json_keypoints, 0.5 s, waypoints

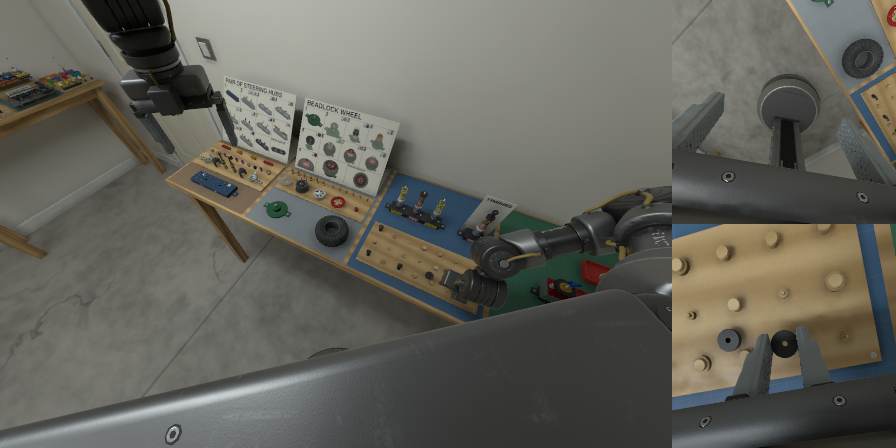R 296 -423 45, 34 -26 -90, -63 -77 -1, 25. L 549 167 460, 0 0 -100, 0 -100 0, 110. Base. Camera 120 -16 724, 57 -11 -81, -20 -98 0
{"right": {"points": [255.4, -391.6, 152.9, 310.4, -405.9, 44.9, 282.1, -440.6, 44.4]}, "left": {"points": [549.0, 167.3, 580.2, 548.9, 102.4, 460.1, 548.9, 232.4, 460.2]}, "base": [0.0, 0.0, 0.000]}

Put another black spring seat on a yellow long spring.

{"right": {"points": [359.5, -419.2, 211.5, 410.9, -438.6, 103.5, 388.8, -465.4, 103.4]}, "left": {"points": [549.9, 168.4, 579.6, 549.7, 103.4, 459.6, 549.7, 233.4, 459.6]}}
